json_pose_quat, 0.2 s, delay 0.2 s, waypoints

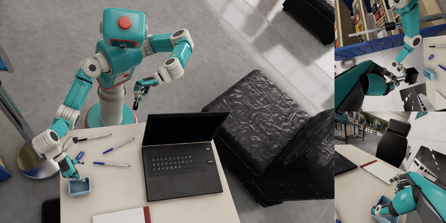R 429 -379 132, 31 51 -80, 92 -37 11, 37, tips 10 -1 82, 10 63 83, 4 29 49, -6 27 43, -14 25 39. L 347 -111 282, 42 -63 -66, 70 69 -21, 0, tips 10 -25 82, 11 -36 83, 4 -29 45, -6 -27 40, -14 -27 37. Camera 678 -427 994, -28 45 -85, 60 77 21
{"right": {"position": [0.429, -0.379, 0.132], "rotation": [0.127, -0.778, -0.545, -0.286], "gripper": 0.037, "thumb": [0.010, -0.001, 0.082], "index": [0.010, 0.063, 0.083], "middle": [0.004, 0.029, 0.049], "ring": [-0.006, 0.027, 0.043], "little": [-0.014, 0.025, 0.039]}, "left": {"position": [0.347, -0.111, 0.282], "rotation": [0.336, 0.312, 0.854, -0.244], "gripper": 0.000, "thumb": [0.010, -0.025, 0.082], "index": [0.011, -0.036, 0.083], "middle": [0.004, -0.029, 0.045], "ring": [-0.006, -0.027, 0.040], "little": [-0.014, -0.027, 0.037]}}

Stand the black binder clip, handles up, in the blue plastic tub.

{"right": {"position": [0.432, -0.428, 0.086], "rotation": [0.159, -0.801, -0.517, -0.255], "gripper": 0.041, "thumb": [0.010, -0.004, 0.082], "index": [0.010, 0.066, 0.083], "middle": [0.004, 0.029, 0.048]}, "left": {"position": [0.322, -0.113, 0.267], "rotation": [0.300, 0.393, 0.856, -0.150], "gripper": 0.001, "thumb": [0.011, -0.030, 0.081], "index": [0.011, -0.031, 0.081], "middle": [0.004, -0.029, 0.046], "little": [-0.013, -0.027, 0.037]}}
